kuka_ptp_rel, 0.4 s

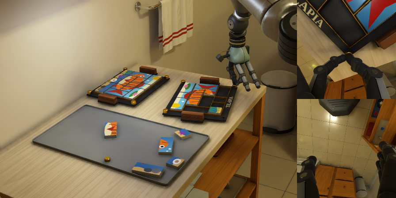R joints 129 0 -110 107 -59 32 110, 404 72 1057, 0 0 -100, 0 100 0, 126, tips 0 -75 145, 23 74 147, 0 74 147, -23 74 147. L joints -61 141 22 81 -44 28 -6, 583 448 893, 0 0 -100, 72 69 0, 0, tips 0 8 145, 23 -102 129, 0 -7 147, -23 -102 129. Torso joints 738. Base. Camera -1029 273 1632, 85 28 -45, 29 -96 -6

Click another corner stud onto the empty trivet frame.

R: PTP_REL {A1 -0.09, A2 -0.27, A3 -0.19, A4 -0.57, A5 -0.01, A6 0.23, A7 -0.33}
L: PTP_REL {A1 -1.65, A2 0.25, A3 0.16, A4 -1.11, A5 0.89, A6 -0.07, A7 0.04}
L: SET_thumb({thumb_x 0.0, thumb_y -27.0, thumb_z -17.2})
L: SET_index({index_x 0.0, index_y 7.0, index_z 5.6})
L: SET_middle({middle_x 0.0, middle_y 38.7, middle_z -29.4})
L: SET_ring({ring_x 0.0, ring_y 6.8, ring_z 5.8})
